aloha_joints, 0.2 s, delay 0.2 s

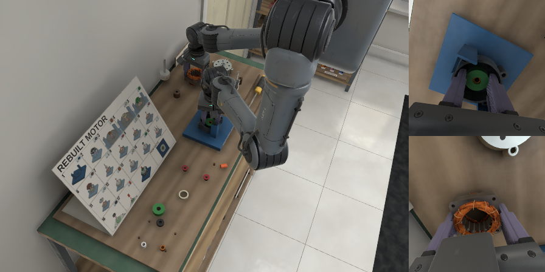R joints 6 -6 -3 71 25 -76 75, 444 -209 40, 0 0 -100, -100 9 0, 71. L joints -5 5 -46 89 -1 -82 -28, 279 0 63, 0 0 -100, 96 27 0, 37. Torso joints 651. Base. Camera -37 849 1087, 23 -59 -78, -90 -44 6
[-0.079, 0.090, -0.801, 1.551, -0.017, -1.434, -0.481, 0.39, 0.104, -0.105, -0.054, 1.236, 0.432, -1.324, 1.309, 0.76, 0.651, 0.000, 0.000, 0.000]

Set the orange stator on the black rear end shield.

[-0.079, 0.090, -0.800, 1.550, -0.018, -1.432, -0.481, 0.55, 0.104, -0.104, -0.056, 1.236, 0.433, -1.326, 1.309, 0.63, 0.651, 0.000, 0.000, 0.000]
